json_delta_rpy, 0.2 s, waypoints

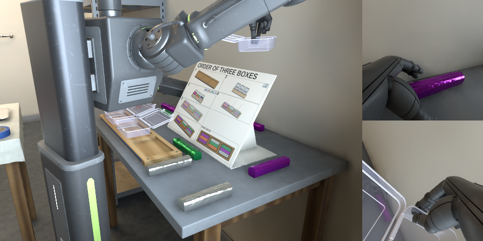R 480 -201 354, 0 0 -100, 96 27 0, 0, tips 13 33 104, 21 41 105, 7 43 105, -9 36 47, -19 35 42. L 580 -84 29, -25 -75 -61, -90 41 -14, 81, tips 12 11 103, 20 -89 104, 5 -90 105, -8 -34 55, -17 -33 50. Base. Camera -368 -714 391, 66 68 -32, 72 -70 -1

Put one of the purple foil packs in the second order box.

{"right": {"position": {"x": 0.1, "y": -0.1, "z": 0.1}, "rotation": {"roll": 0.0, "pitch": 0.1, "yaw": 0.0}, "thumb": {"thumb_x": 5.4, "thumb_y": 29.4, "thumb_z": -16.8}, "index": {"index_x": -5.6, "index_y": -14.1, "index_z": -7.0}, "middle": {"middle_x": -2.9, "middle_y": -13.0, "middle_z": -8.0}, "ring": {"ring_x": -0.1, "ring_y": 0.2, "ring_z": -0.1}, "little": {"little_x": 0.3, "little_y": 0.0, "little_z": -0.1}}, "left": {"position": {"x": 0.0, "y": -0.2, "z": -5.7}, "rotation": {"roll": 0.1, "pitch": -0.1, "yaw": 0.2}, "grip": 0.99, "thumb": {"thumb_x": 0.0, "thumb_y": 0.1, "thumb_z": 0.0}, "index": {"index_x": 0.0, "index_y": -0.1, "index_z": 0.0}, "middle": {"middle_x": 0.0, "middle_y": 0.2, "middle_z": -0.8}, "ring": {"ring_x": 0.0, "ring_y": 0.2, "ring_z": -0.4}, "little": {"little_x": -0.3, "little_y": -0.5, "little_z": -0.5}}}
